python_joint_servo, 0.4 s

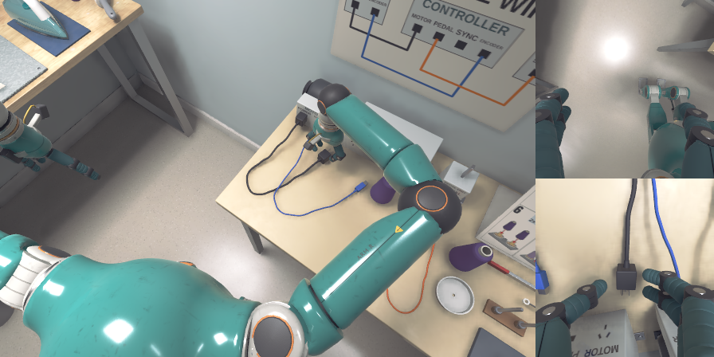R joints 125 71 -94 90 101 -80 -12, 584 -254 56, 4 -3 -100, 56 83 0, 42, tips 0 -30 145, 12 29 147, -12 29 147. L joints 38 109 37 125 -48 112 -31, 303 318 247, 0 0 -100, 0 -100 0, 126, tips 0 75 145, 12 -74 147, -12 -74 147. Torso joints 338. Base. Camera 127 -234 807, 40 15 -90, 24 -97 -6
right.servo_j([2.180, 1.242, -1.635, 1.574, 1.768, -1.397, -0.206])
right.gripper.move(0.042)
right.move_thumb(0.000, -0.030, 0.145)
right.move_index(0.012, 0.029, 0.147)
right.move_middle(-0.012, 0.029, 0.147)
left.servo_j([0.668, 1.908, 0.643, 2.188, -0.842, 1.950, -0.538])
left.gripper.move(0.126)
left.move_thumb(0.000, 0.075, 0.145)
left.move_index(0.012, -0.074, 0.147)
left.move_middle(-0.012, -0.074, 0.147)
torso.move(0.338)
base.move(0.000, 0.000, 0.000)

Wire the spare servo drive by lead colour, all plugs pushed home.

right.servo_j([2.133, 1.221, -1.643, 1.574, 1.731, -1.354, -0.169])
right.gripper.move(0.035)
right.move_thumb(0.000, -0.027, 0.145)
right.move_index(0.012, 0.026, 0.147)
right.move_middle(-0.012, 0.026, 0.147)
